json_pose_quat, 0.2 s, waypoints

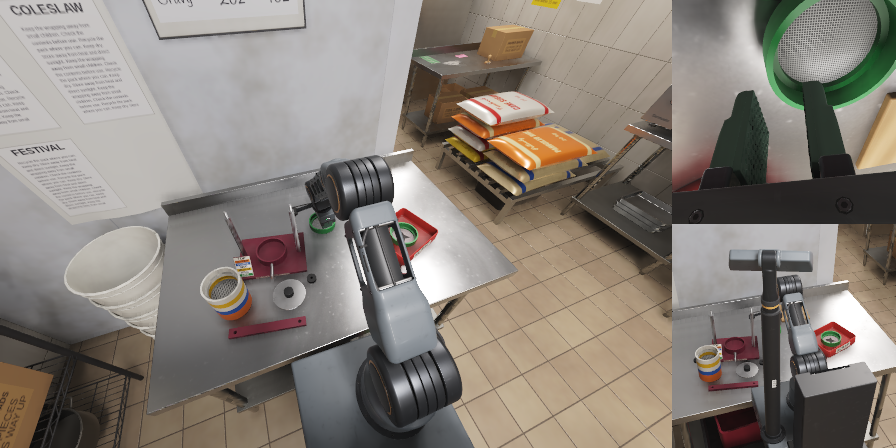R 609 -11 76, 17 -11 -98, 98 7 16, 26. Base. Head -18 48. Camera 15 142 747, 63 -21 -75, -31 -95 0
{"arm": {"position": [0.609, -0.011, 0.076], "rotation": [0.099, 0.682, 0.725, 0.018], "gripper": 0.026}, "base": [0.000, 0.000, 0.000], "head": [-0.317, 0.843]}

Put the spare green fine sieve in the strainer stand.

{"arm": {"position": [0.610, -0.004, 0.076], "rotation": [0.011, 0.754, 0.657, 0.006]}, "base": [0.001, 0.000, 0.000], "head": [-0.312, 0.844]}
